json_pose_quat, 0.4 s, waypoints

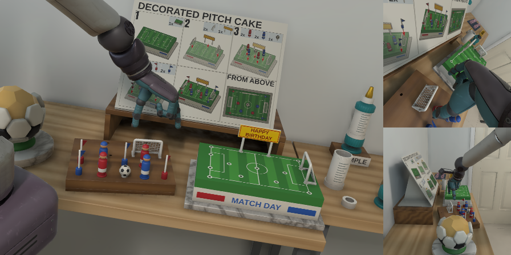R 610 -37 127, 0 0 -100, 55 -83 0, 61, tips 15 -5 124, 15 98 125, 7 44 74, -10 40 66, -21 39 60. Camera -269 -376 540, 88 25 -40, 34 -93 15
{"arm": {"position": [0.610, -0.037, 0.127], "rotation": [0.002, 0.958, 0.288, 0.001], "gripper": 0.061, "thumb": [0.015, -0.005, 0.124], "index": [0.015, 0.098, 0.125], "middle": [0.007, 0.044, 0.074], "ring": [-0.010, 0.040, 0.066], "little": [-0.021, 0.039, 0.060]}}

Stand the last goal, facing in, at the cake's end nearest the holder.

{"arm": {"position": [0.607, -0.022, 0.105], "rotation": [0.001, 0.969, 0.248, 0.000], "thumb": [0.015, -0.006, 0.124], "ring": [-0.010, 0.040, 0.065], "little": [-0.022, 0.039, 0.060]}}
